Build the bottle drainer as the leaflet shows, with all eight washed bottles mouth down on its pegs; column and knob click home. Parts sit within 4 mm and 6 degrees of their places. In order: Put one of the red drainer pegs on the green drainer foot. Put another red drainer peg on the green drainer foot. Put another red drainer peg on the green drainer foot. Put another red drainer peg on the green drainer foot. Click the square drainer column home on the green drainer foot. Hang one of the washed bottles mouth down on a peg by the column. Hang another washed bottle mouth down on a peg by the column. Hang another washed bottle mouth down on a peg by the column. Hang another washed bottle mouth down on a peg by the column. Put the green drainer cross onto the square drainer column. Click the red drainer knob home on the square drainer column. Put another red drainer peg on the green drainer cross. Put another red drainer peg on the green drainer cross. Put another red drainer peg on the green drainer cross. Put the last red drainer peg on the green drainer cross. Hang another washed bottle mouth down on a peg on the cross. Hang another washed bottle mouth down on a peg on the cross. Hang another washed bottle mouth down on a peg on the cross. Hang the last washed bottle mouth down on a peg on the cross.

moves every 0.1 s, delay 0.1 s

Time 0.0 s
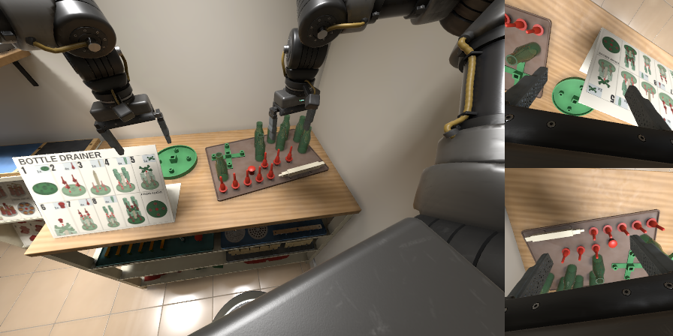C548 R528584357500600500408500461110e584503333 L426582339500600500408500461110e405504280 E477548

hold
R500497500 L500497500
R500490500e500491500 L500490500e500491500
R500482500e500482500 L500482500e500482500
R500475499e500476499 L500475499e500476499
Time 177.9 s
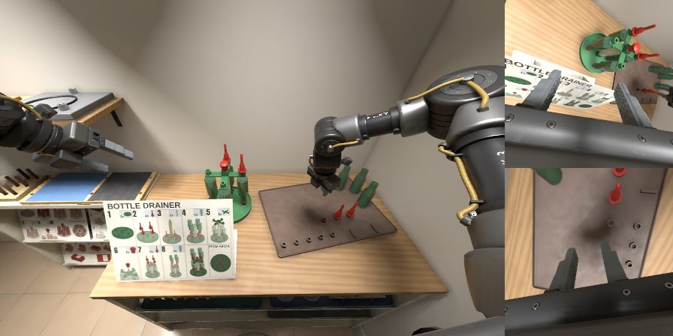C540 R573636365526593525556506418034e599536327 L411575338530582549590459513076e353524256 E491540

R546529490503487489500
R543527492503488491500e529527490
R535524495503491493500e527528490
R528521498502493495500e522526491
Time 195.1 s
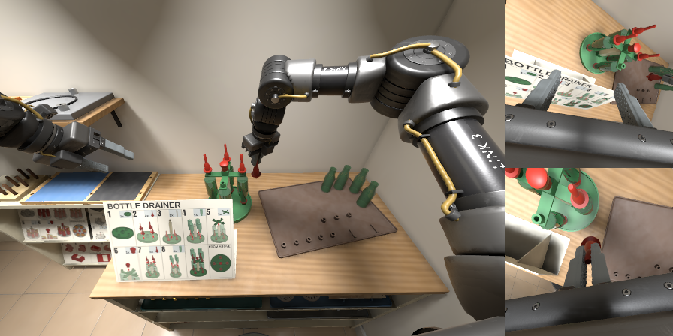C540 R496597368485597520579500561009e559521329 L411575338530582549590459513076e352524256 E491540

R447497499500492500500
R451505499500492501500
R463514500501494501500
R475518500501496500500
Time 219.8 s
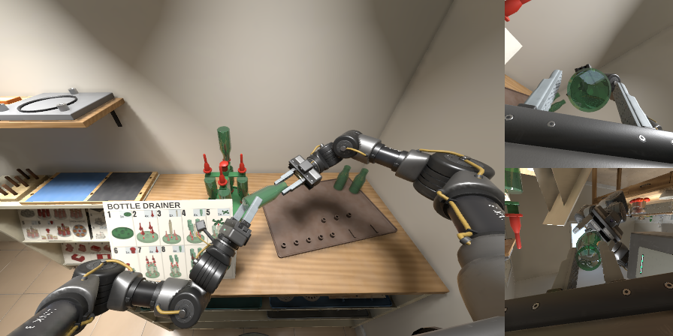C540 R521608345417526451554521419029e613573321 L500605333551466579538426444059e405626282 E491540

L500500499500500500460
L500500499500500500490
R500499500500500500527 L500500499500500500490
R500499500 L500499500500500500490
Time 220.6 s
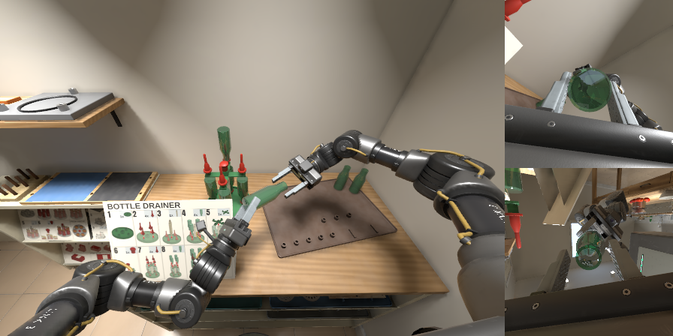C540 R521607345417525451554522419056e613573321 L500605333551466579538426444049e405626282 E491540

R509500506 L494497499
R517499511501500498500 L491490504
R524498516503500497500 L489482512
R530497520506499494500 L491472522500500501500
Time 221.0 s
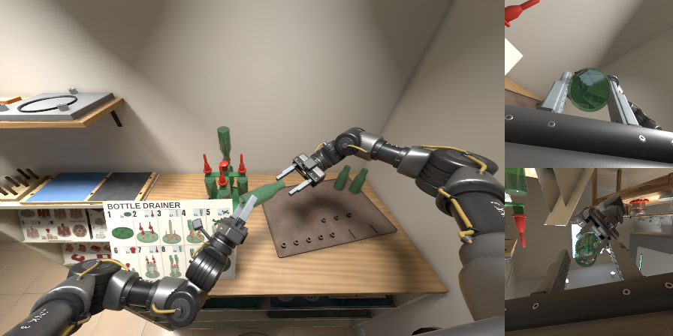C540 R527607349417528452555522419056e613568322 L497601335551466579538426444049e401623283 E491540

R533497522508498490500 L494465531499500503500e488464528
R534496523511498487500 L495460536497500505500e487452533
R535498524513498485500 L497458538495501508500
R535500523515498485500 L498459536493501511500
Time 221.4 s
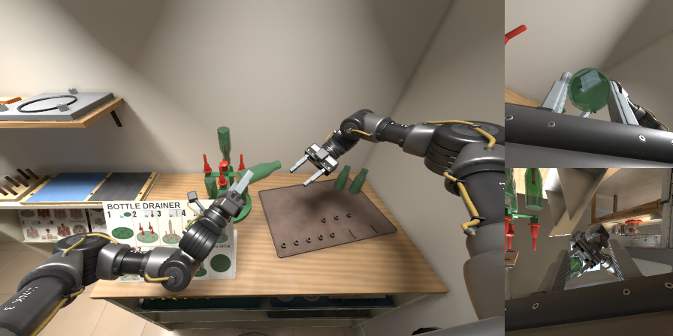C541 R542606358424547455560524424056e609550325 L495586349554473580543427447049e396605295 E491540

R536502523515498484500 L499462534492501513500
R536504523514498484500 L499467530491501515500
R537505525514498484500 L499470529490501517500
R537506525515498484500 L497476526490501518500e489397505
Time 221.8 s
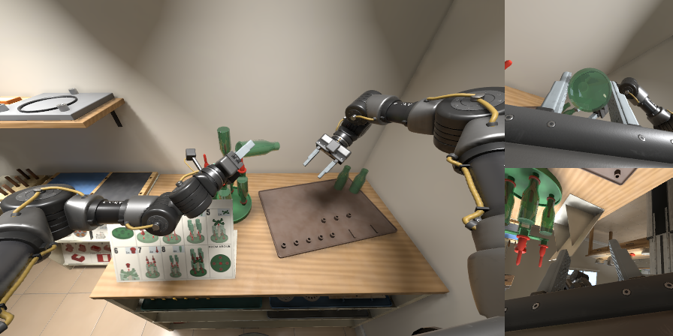C540 R557608369438570465567525430056e603538326 L496572362558495581557431455049e389571304 E491540

R537507524515498484500 L496480522489501518500e498404499
R537508524515499484500 L496483519489501518500e509418496
R537508525514499484500e493496502 L497485517489500517500
R537510525514498484500e494501503 L497488517489500518500
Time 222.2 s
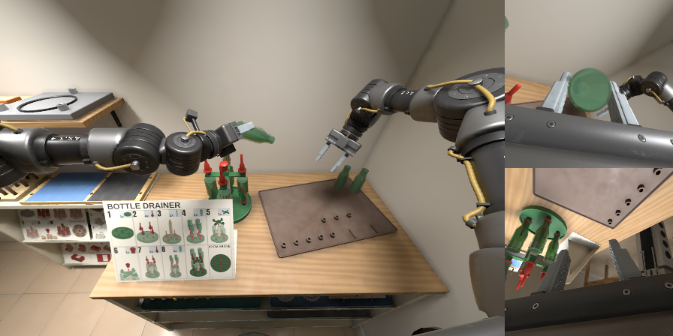C540 R572610379455587481573523436056e600533326 L494565371558521579572442463049e391536304 E491540

R537511526514498484500e497505503 L497489516489500518500
R536512525514498484500e501508502 L496490515489500517500
R537513525514498484500e506511500 L497491514489500517500
R537513524515499484500e509510499 L497492513489501518500
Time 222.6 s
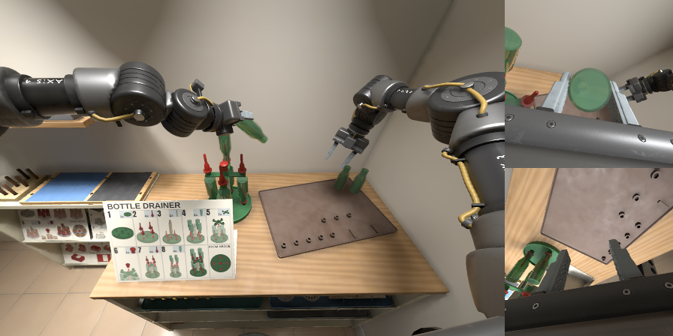C540 R589615390478598501580518443056e600536326 L493560378548549572586458471049e401519302 E491540

R536515524515499484500e512512498 L497493512490501518500
R536517524515498484500e514513497 L497495512490501517500
R534518524514498484500e514514496 L497497513490500517500
R532520523515499484500e515516496 L496501512490500517500
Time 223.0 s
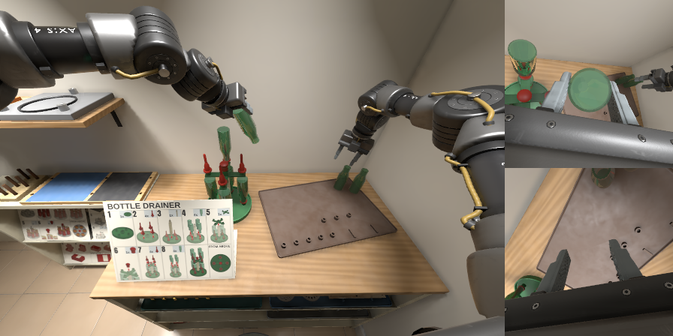C540 R602621399497598518584512448056e605541326 L491559382536568564593474474049e417509301 E491540

R530523522515499484500e515517495 L496504511490501517500
R527526519514499485500 L496508509491501516500
R523528517513498486500 L497511506492501515500
R518528515511499489500e508525498 L497515504493500512500
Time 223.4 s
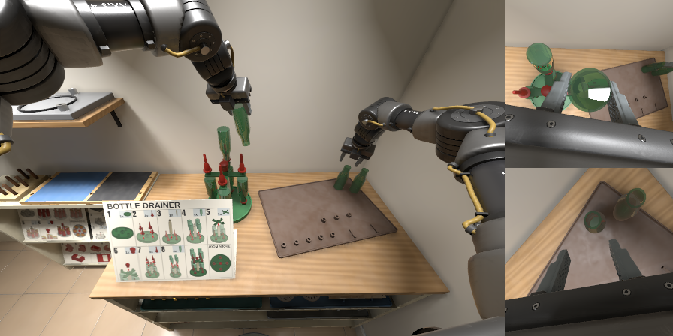C540 R614633408519591538587502451056e609548324 L490563386518584552597495475049e436506301 E491540

R513525513509499492500 L497516502495500508500
R508519509505500495500 L498514501498500505500
R503512506503500497500 L498510500
R500505503 L498505500
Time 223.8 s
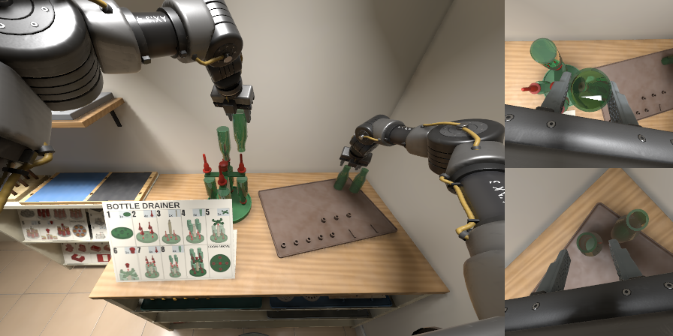C541 R617639411524587543587500451056e609555324 L489568387512586549597500475049e443509302 E491540

hold
hold
hold
hold
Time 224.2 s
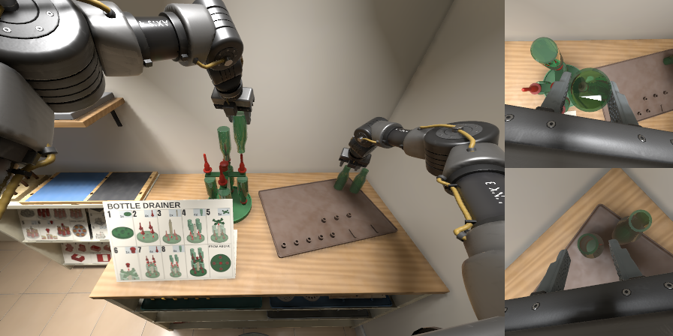C540 R617640412524587544587500451056e609556325 L489568387512586549597500475049e443509303 E491540

hold
R500502501 L499502499499500500500
R501506503 L499506498
R503513506 L500513499
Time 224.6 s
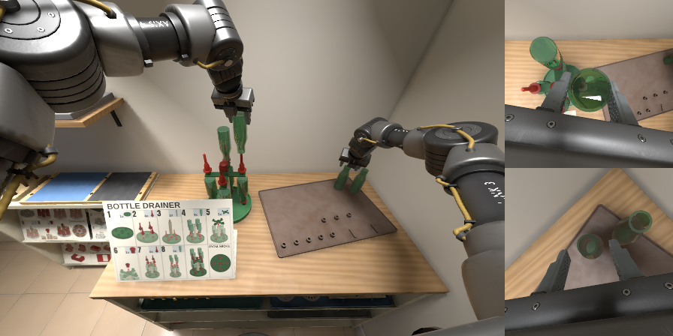C540 R618641412524587544587500451056e608557325 L489569387512587548597500476049e443510303 E491540

R504517509 L500519500
R504515508 L500523500
R502510506 L499525499
L499525499
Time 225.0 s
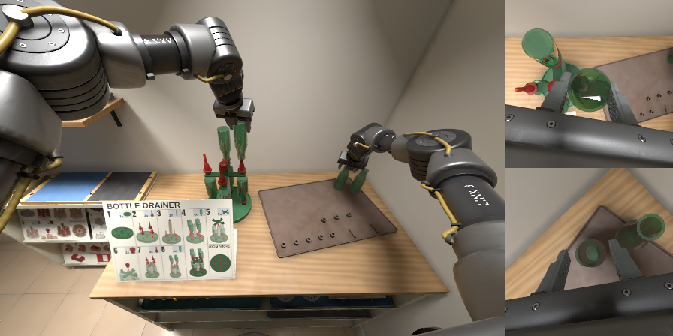C541 R619647415524587543587500451056e603563327 L489580387512587548597500476049e440513305 E491540

R500501499 L500525498
L500524498
L500522499
L500515500
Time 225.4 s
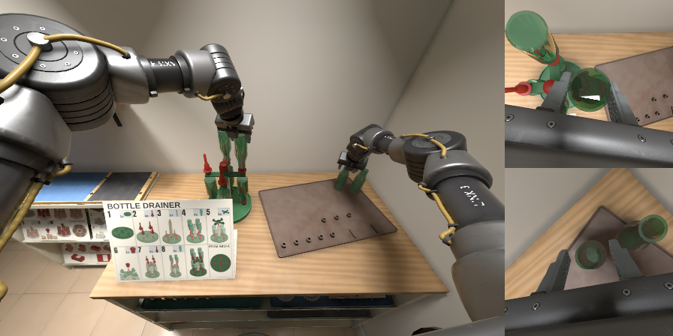C540 R619647415524587544587500451056e603563328 L489589387512587548597500475049e439519308 E491540

L500509500
hold
hold
R500499500500500500460 L499500498500500500526
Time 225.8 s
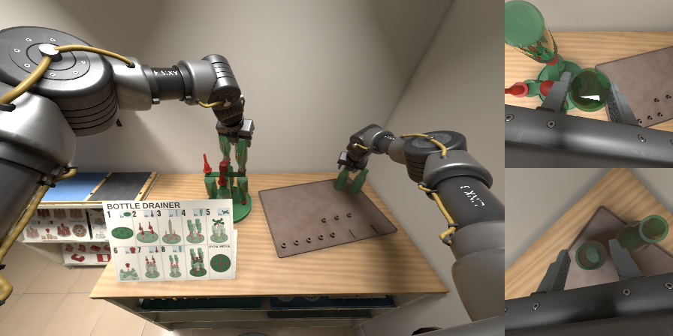C540 R619647415524587544587500451056e603563328 L489591387512587548597500475049e438520309 E491540

R500499500500500500460 L499500499
R499500500500500500460
R499500500500500500462
hold
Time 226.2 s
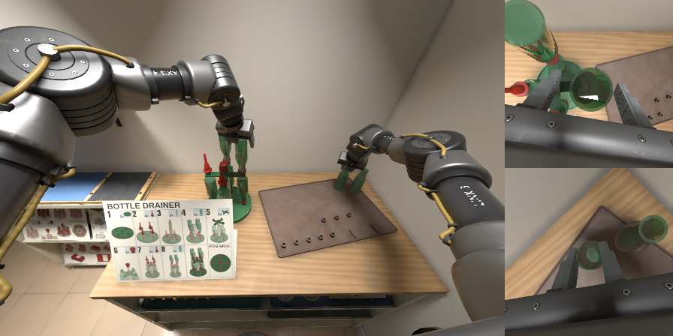C540 R619647415524587543587500451030e603563328 L489591387512587548597500475075e438520309 E491540

hold
R500499500 L500499500
R500495500 L500495500
R500489499 L500490500
R498479498499500501500 L500480499
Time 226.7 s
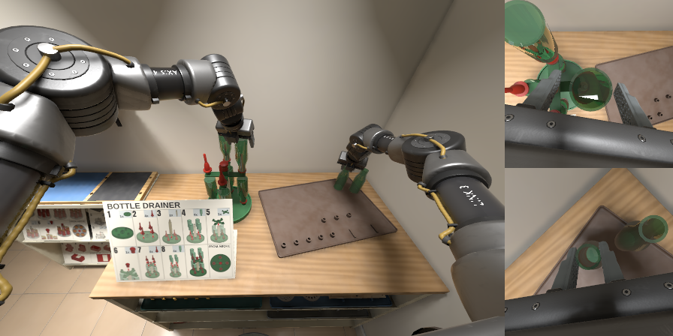C541 R619646415524587543587500451030e604562327 L489590387512587548597500475075e438519308 E491540

R496470496498500503500 L500471498501500499500
R492462493496500506500 L501467497502501495500
R487460488494500509500 L502469497503501492500
R480462483491500513500 L503476496505501488500
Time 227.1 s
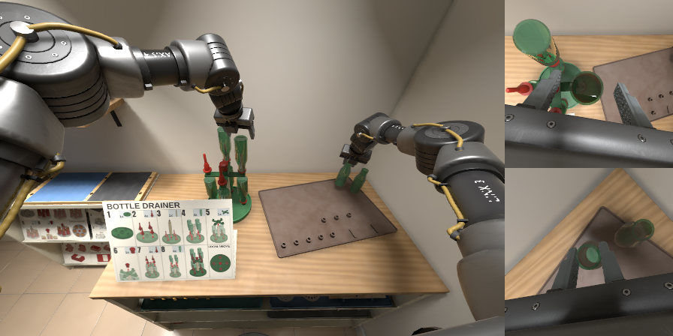C540 R617634414519590540587503451030e605553326 L489579386516585550597496475075e435514306 E491540

R474466479490500516500 L505482494507501484500
R470472475489500517500 L506488491508501482500e453503497
R468475472488500517500 L507491489509501481500
R466478470488500517500 L508495486509501481500
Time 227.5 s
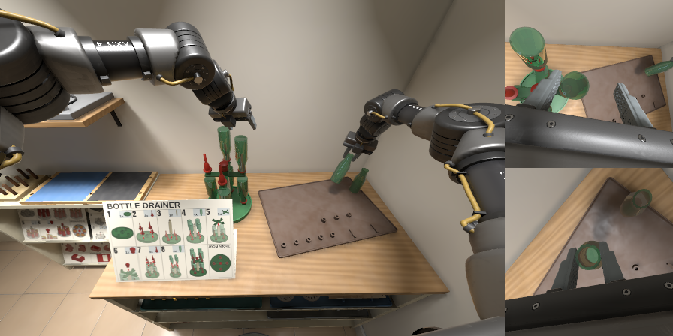C540 R607621404498596526585515450030e607544325 L492572383534574558594478472075e418515305 E491540

R465481469488500517500 L508498485508501481500
R464484469489500517500e507488494 L509501484508501482500
R463486468488500517500e510490492 L509504484508501482500
R463487466488500517500e512492491 L509506483509501481500
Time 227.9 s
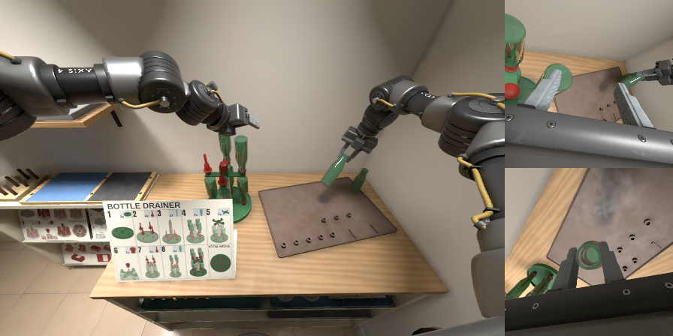C540 R592614392475596511580527446030e610540322 L496572377552555565585458468075e402525305 E491540

R463488466488500517500e513496491 L508507482509502481500
R462489466488499518500e514498490 L508509480509502481500
R462491466488499518500e516504490 L508510479509501481500
R462492466488500518500e517510490 L509514477509501481500
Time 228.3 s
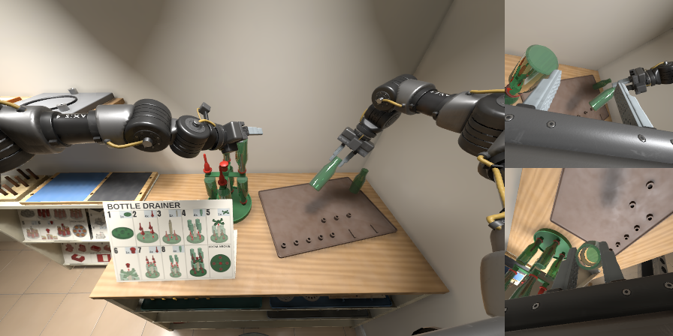C540 R577609379453588496573536442030e616539318 L499574370565531569570441460075e392543306 E491540

R463493467488500517500 L510516475509501482500
R463495466488500517500 L511521471508502482500
R462496466488500518500 L511525467508502482500
R463498466488500518500 L511529463508501484500
